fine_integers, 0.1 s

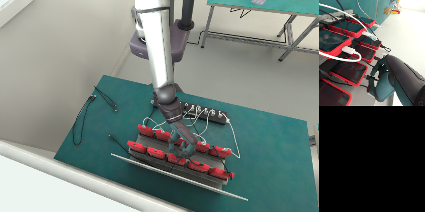R 600 275 208, 87 -6 -49, 2 100 -9, 2, tips 16 33 108, 18 55 110, 7 45 62, -10 44 56, -22 41 51. Base. Camera 678 256 754, -42 -18 -89, -28 96 -6
60047,27504,20802,-339,20791,-1023,216,1583,3323,10788,1837,5531,10975,665,4547,6217,-981,4351,5565,-2176,4148,5087,0,0,0

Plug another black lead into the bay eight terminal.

60033,27407,20732,12,20618,-1285,0,1893,5249,9581,2281,3792,9745,666,4551,6212,-990,4371,5528,-2139,4149,5094,-5,7,0
